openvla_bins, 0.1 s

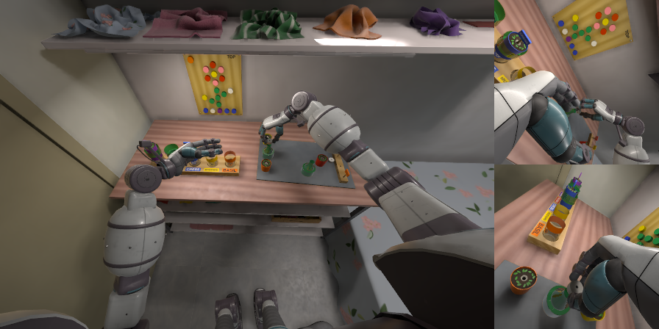R 122 -130 869, 0 61 80, -98 -16 13, 20, tips 21 38 152, 34 80 154, 8 79 153. L -113 -62 609, 97 -18 14, 20 37 -91, 79, tips 21 -8 153, 33 -108 155, 9 -108 155. Base. Head -8 53. Camera 745, 0 -61 -80

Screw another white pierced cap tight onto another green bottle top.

128 129 130 128 128 128 13 128 128 128 128 128 128 128 128 128 128 128 128 128 128 128 170 128 128 128 128 128 128 128 128 128 128 128 128 128 128
